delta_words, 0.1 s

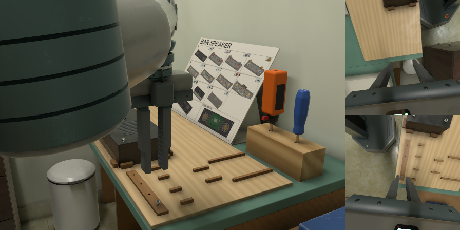R -34 268 540, -1 100 1, 89 0 45, 23. L -337 214 1332, 1 100 0, -90 0 -44, 70. Base. Camera 1167, 0 31 95, 100 1 0

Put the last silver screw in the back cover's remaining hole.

R right 6 down 29 near 11 tipaway 0 L right 0 tipaway 0 B500500500
